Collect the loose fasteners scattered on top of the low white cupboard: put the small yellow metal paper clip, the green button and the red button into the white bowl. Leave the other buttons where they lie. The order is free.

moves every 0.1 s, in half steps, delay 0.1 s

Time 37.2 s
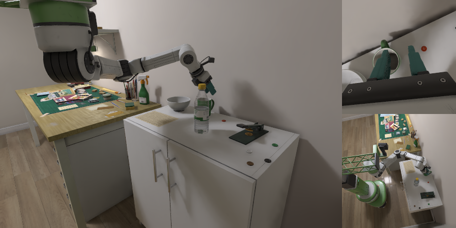C520 R553558486553580527544500410039e438525484

R562566441493514515500
R550584456493512515500
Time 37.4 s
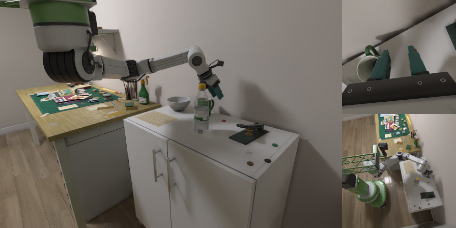C520 R560563479550584522540500408039e448525482

R534588471494510513500e545530477
R521580482497510510500e532524482
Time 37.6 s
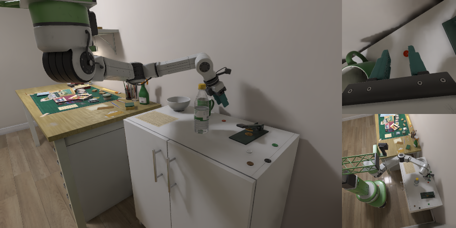C520 R565573475546587518536500407039e455528479

R511562490498508505500
R506544493499504503500
